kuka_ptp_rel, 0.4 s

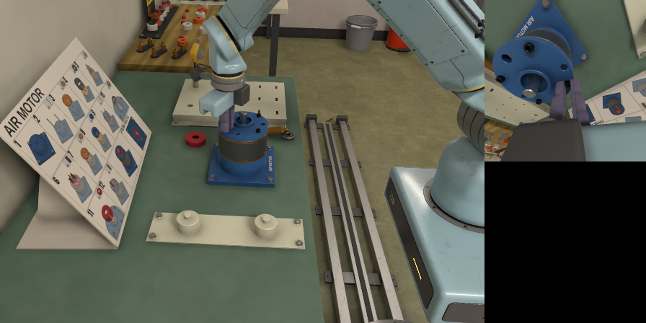R joints -9 43 -41 108 26 52 140, 525 -162 111, 0 0 -100, 45 89 0, 8. Torso joints 585. Base. Camera 463 624 574, 3 -81 -58, -100 -5 2

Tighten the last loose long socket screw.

PTP_REL {A1 -2.41, A2 1.54, A3 -3.80, A4 0.19, A5 3.02, A6 1.91, A7 12.45}
GRIP(23.3)
